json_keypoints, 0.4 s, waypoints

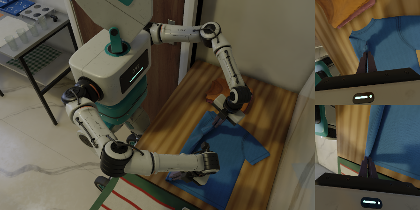R 440 -205 37, -46 0 -89, 89 1 -46, 4. L 499 100 74, -23 10 -97, 93 -27 -25, 5. Base. Camera 606 -618 1013, -32 56 -77, 87 50 -1
{"right": {"points": [495.2, -204.5, 143.8, 429.7, -204.7, 42.5, 451.1, -204.5, 31.5]}, "left": {"points": [526.2, 88.0, 190.1, 510.4, 96.9, 70.8, 487.1, 103.7, 77.0]}, "base": [0.0, 0.0, 0.000]}

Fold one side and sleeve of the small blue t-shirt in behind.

{"right": {"points": [509.7, -204.1, 133.7, 438.6, -204.5, 36.5, 455.7, -204.4, 26.1]}, "left": {"points": [549.6, 83.9, 165.3, 531.3, 94.7, 46.5, 508.1, 104.9, 53.9]}, "base": [0.1, 0.0, 0.000]}
